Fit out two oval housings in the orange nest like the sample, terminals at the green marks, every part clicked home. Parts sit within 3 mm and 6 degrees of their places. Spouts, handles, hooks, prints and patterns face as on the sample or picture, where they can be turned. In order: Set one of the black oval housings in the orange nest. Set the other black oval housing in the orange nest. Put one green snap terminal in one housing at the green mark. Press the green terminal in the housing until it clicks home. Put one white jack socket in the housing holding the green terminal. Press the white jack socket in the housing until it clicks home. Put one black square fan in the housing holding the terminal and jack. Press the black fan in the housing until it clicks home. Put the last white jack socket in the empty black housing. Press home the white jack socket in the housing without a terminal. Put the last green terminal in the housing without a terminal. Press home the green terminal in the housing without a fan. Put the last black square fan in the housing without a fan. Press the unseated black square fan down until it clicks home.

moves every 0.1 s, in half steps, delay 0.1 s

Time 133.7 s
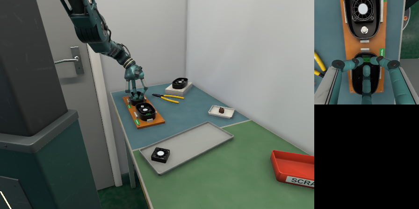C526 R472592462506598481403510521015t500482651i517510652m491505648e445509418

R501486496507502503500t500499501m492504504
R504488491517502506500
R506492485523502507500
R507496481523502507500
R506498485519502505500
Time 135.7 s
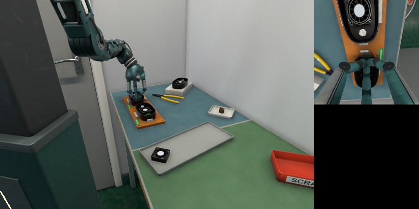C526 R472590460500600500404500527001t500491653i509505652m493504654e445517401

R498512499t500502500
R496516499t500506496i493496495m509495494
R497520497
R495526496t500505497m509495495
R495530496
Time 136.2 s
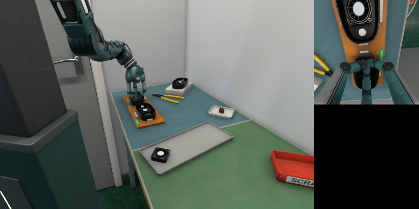C526 R472592460501600501404500527000t500493652i507504652m494503652e445517402

R495528496
hold
hold
R493528497
R493530497
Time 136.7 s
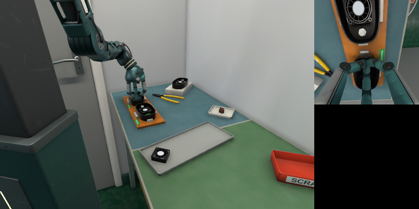C526 R472592460501600502404501527000t500493652i507504651m494503652e445517402

hold
hold
R497516497
R501504498t500503498i496497498m506497497
R503500499t500499500i499500500m501500499
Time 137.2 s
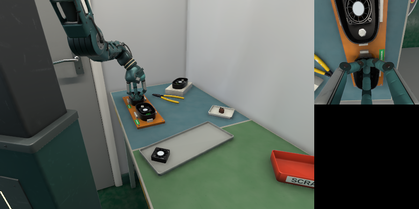C526 R472592460501600501404500527000t500493652i507504651m494504653e445517402

R500500500t500496501i502501501m497502500
R499498497
R500490500t500497500m497502500
R500470500t500498500i501501500
R500448500500502500500t500497500i502501500m498501500
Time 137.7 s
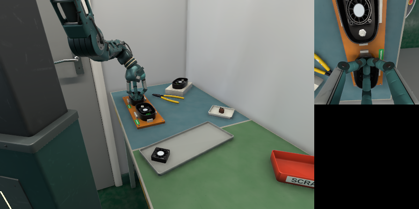C526 R472590460500600500404500527005t500489652i509505652m491505652e445517401

R503428493504508501500t500493500i507504500m493504500
R508418484507520503500t500488500i511507500m489506500
R517440466517542506500t500484500i515509500m486508500
R525476450524560511500t500483500i516509500m484509500
R530498438528572511500t500482500i517510500m483510500
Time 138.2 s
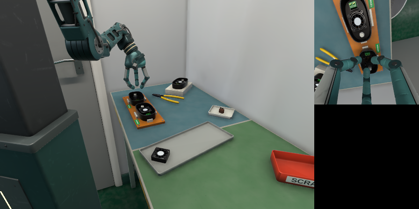C526 R475574455498600509412494546033t500474652i521512652m479512652e445519395

R528504438527576508500
R526506437525576507500
R525506439523576507500
R525506439522576504500
R525506439520576503500
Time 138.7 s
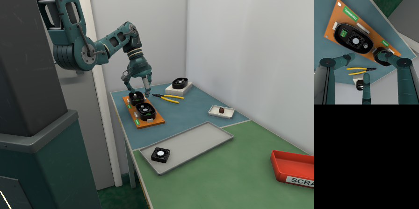C526 R482575440506594532460472588066t500459652i536521652m464521652e443522379

R523506438520576503500
R523506438518576503500
R523506438518578504500
R525506439517578506500
R525504439514578508500
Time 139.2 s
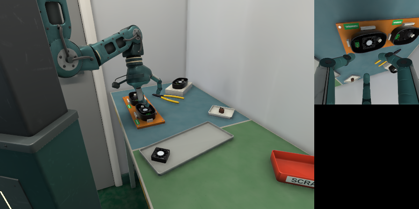C526 R489576424528589537525456586066t500459652i536521652m464521652e437522367

R525504439514578508500
R525504439514578509500
R523504438514578509500
R521502438513578511500
R520502437513578511500
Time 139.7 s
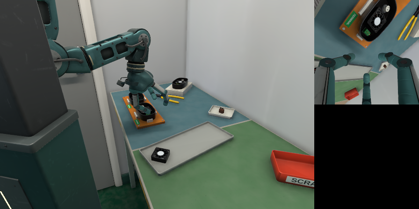C526 R495577407542588523577452543066t500459652i536521652m464521652e431522365

R518502436511576511500
R518502434511578511500
R517500434510578512500
R517502434512578513500
R514502435513576511500
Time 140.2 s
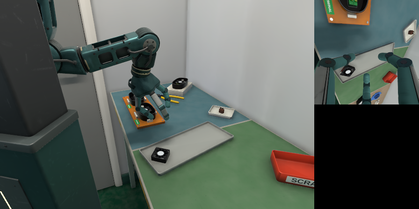C526 R500577390541591502589460477066t500459652i536521652m464521652e428522368

R514502435515576510500
R516502435515576510500
R516504435517578511500
R514506435517576511500
R512510434518574509500
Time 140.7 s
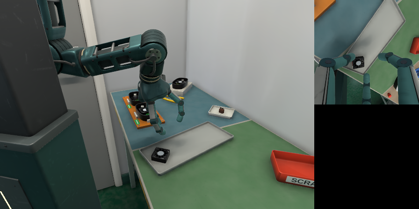C526 R503578372529595491554476419066t500459652i536521652m464521652e431522372

R511520442517564506500
R505530453515552506500
R502534473509530504500
R500532489504512501500
R501520498
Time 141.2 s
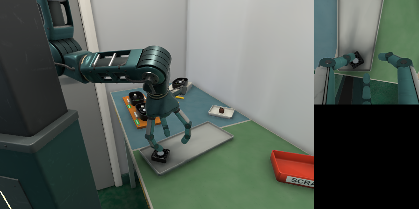C526 R505585361519598493514490402066t500459652i536521652m464521652e436522373

R500506500498500499500
hold
hold
hold
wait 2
R502516501
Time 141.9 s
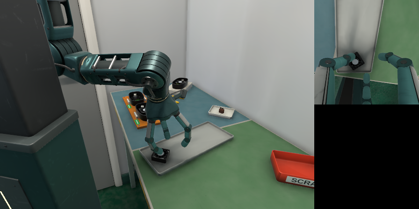C526 R505586361519598492514489402066t500459652i536521652m464521652e436522373

R503534503
R503542503
R502542501
R500534500
R500524500
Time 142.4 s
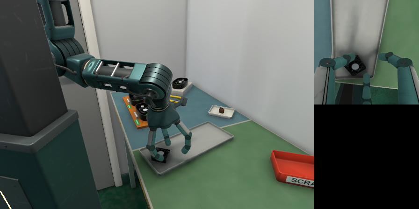C526 R505594361519598492514489402066t500459652i536521652m464521652e437522373

hold
hold
R500500500
Rt500505500i496497500m504497500
Ri491495500m509495500
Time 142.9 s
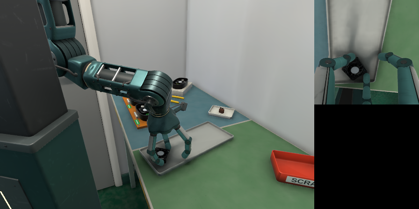C526 R505597361519598492514489402066t500459652i536521652m464521652e437523372

Rt500505500i495497500m505497500
Rt500505500i496498500m504498500
Rt500502500
Rt500505498i495497498m507496498
Rt500508497i491495497m511493496
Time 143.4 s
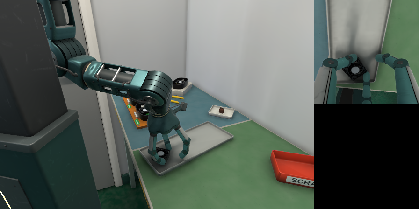C526 R505597361519598492514489402054t500464653i529517652m469518653e437523372

Rt500509497i491495497m512493496
Rt500510498i493496498m512493496
hold
hold
hold
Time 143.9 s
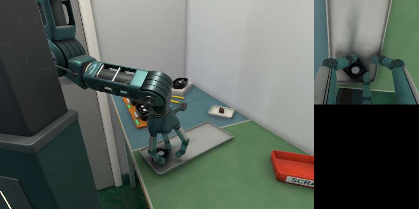C526 R505597361519598492514489402044t500465652i519511649m470517652e437523372

R500476500
R499450502500498500500
R499424508498492499500
R499414521496482499500
R495430547491460496500
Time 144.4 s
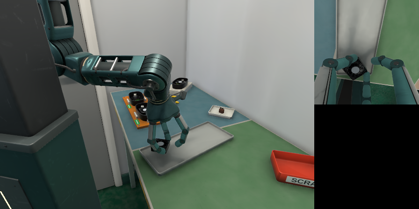C526 R505586362520598492518488402044t500465653i519511649m470517652e436522373

R490458573485438494500
R485478584482426491500
R483486585482424491500
R480492582485426490500
R479494580487424489500
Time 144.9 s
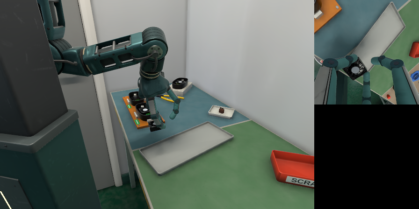C526 R502576381531595493566473430044t500465653i519511649m470517652e431522372

R477494579490424488500
R479494580492424486500
R479496580494424487500
R479498580494424487500
R479498580494424487500
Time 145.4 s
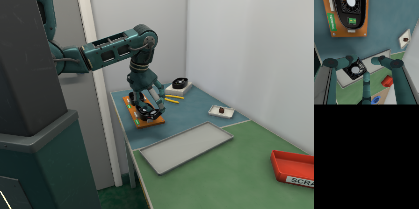C526 R497575402542590510591459489044t500465653i519511649m470517652e429522367

R477498577494424487500
R474498574496424488500
R472500573496424488500
R474498574494422487500
R474498574494424487500
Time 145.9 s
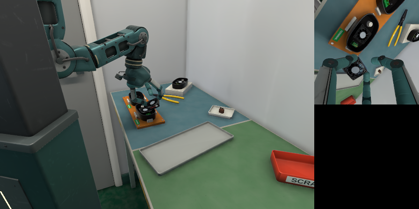C526 R490575423537586534571450550044t500465653i519511649m470517652e434522366

R472496575493424489500
R472496575495424492500
R472496573492422493500
R472498573489422494500
R471504572486424497500
